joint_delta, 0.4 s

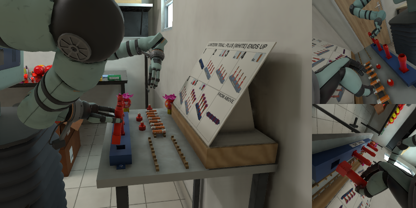R joints 90 39 -123 139 1 -104 71, 387 -41 898, 96 -1 -29, 0 100 -4, 16, tips 13 24 104, 18 52 105, 3 52 105. L joints 57 54 -29 71 143 -117 -16, 521 271 933, -24 -3 -97, -12 99 0, 39, tips 13 -14 104, 18 -66 105, 3 -66 105. Torso joints 229. Base. Camera 405 -629 1107, 14 95 -28, 99 -15 0

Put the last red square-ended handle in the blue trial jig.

R479495485481447484507485t501507499i500495499m500498499 L500500500500500500500501t499501500i500500500m500500500 B500500500
